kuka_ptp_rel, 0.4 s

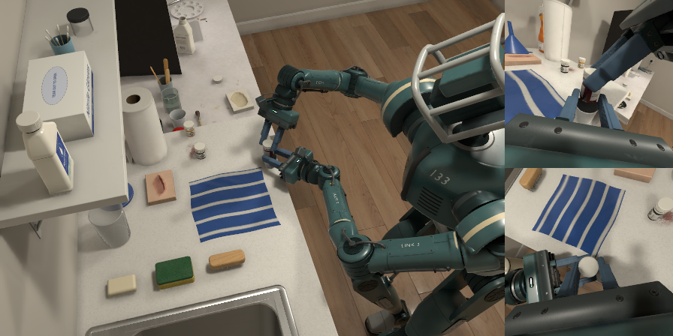R joints 14 63 7 120 -100 90 -7, 429 -337 92, 43 31 -85, 59 -81 0, 32. L joints 69 -17 -102 78 -18 -48 -84, 425 -332 50, 63 -77 -13, -77 -64 0, 34. Torso joints 379. Camera 633 723 1196, -9 -66 -74, -97 21 -7

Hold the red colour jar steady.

R: PTP_REL {A1 0.49, A2 0.21, A3 -0.11, A4 0.65, A5 0.40, A6 0.36, A7 0.69}
R: GRIP(0.0)
L: PTP_REL {A1 1.94, A2 0.10, A3 1.22, A4 1.38, A5 2.75, A6 -0.61, A7 -1.62}
